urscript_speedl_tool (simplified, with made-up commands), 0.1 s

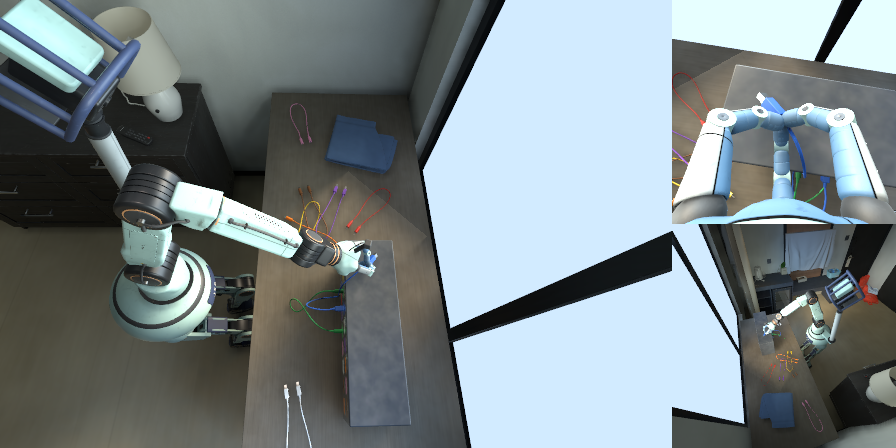R 141 917 327, 71 70 10, -19 32 -93, 1, tips 0 -8 130, 8 2 134, -9 1 134. Base. Camera 1208, 4 89 45, 100 -5 0

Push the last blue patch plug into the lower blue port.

speedl(in_tool([0.018, -0.006, 0.007, -0.27, 0.37, -0.56]), a=5)
rq_move(255)
set_thumb([0.000, 0.000, 0.000])
set_index([0.000, 0.000, 0.000])
set_middle([0.000, 0.000, 0.000])
set_base([0.000, 0.000, 0.00])
